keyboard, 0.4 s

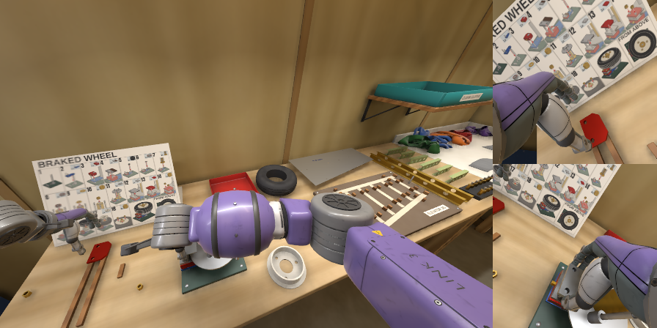R -180 453 271, -3 100 -6, -29 5 95, 55, tips 14 12 124, 23 82 125, 6 81 125, -10 43 56. L -485 461 303, 0 100 -1, 32 -1 -95, 76, tips 15 -1 124, 24 -92 126, 6 -92 125, -10 -40 66. Base. Head 1 33. Camera 1372, 0 54 84, 100 0 0

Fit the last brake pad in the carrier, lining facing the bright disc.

R> f18 w1 x15
